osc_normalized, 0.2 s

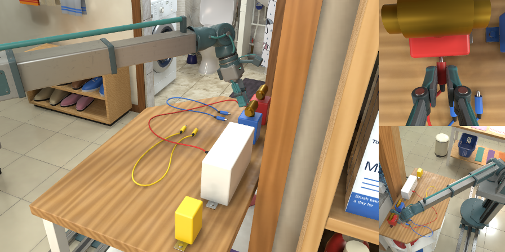R 693 715 58, 41 -1 -91, -2 -100 0, 11. Base. Camera 946 -308 575, -34 79 -51, 91 41 2

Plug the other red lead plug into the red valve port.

[0.031, -0.004, 0.001, -0.002, -0.012, 0.000, 1.00, 0.000, 0.000, 0.000]
